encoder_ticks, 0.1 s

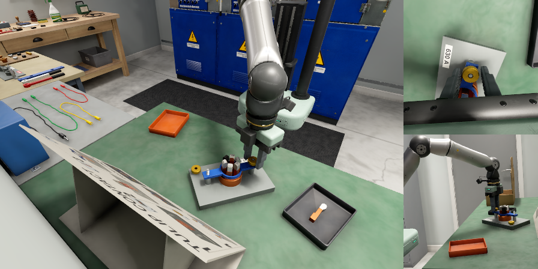R joints 3 37 34 84 -22 66 54, 585 193 76, 0 0 -100, 32 95 0, 34. Torso joints 441. Camera 993 332 486, -63 -48 -62, -59 80 -2
2079,2472,2435,2999,1801,2799,2658,34,441

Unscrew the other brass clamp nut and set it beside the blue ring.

2037,2457,2365,2999,1849,2787,2954,34,441
